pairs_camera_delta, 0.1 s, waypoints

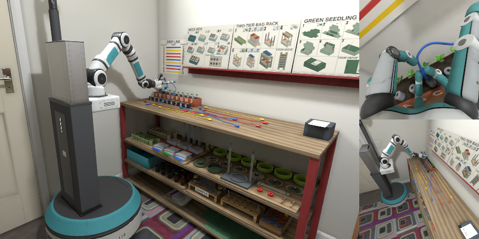R -110 -300 2029, 74 -2 68, -7 99 10, 22, tips 0 -19 133, 111 -36 131, 11 15 133, -12 15 132, -113 -37 129. Base. Camera 1173, 2 -96 -27

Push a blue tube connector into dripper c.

position x=+0 y=+4 z=+2 grip=-4 index index_x=+2 index_y=-1 index_z=-3 middle middle_x=-26 middle_y=-9 middle_z=-23 ring ring_x=+27 ring_y=+2 ring_z=-12 little little_x=+0 little_y=+0 little_z=+0 | base forward=+0 left=+0 turn_left=+0.0
